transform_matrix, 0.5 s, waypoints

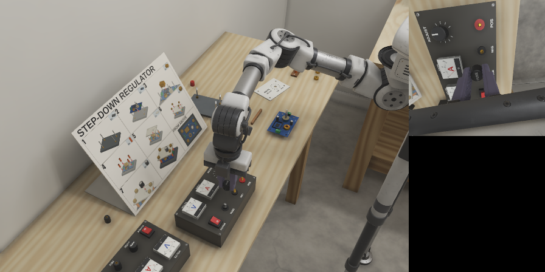R 443 535 118, 0 0 -100, -95 -31 0, 19. Base. Camera 43 1054 930, 48 -53 -70, -76 -65 -4
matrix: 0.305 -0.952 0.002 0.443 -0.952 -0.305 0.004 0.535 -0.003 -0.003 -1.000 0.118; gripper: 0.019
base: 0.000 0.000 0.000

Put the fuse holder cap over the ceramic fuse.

matrix: 0.179 -0.984 -0.002 0.424 -0.984 -0.179 0.007 0.567 -0.007 0.001 -1.000 0.102; gripper: 0.001
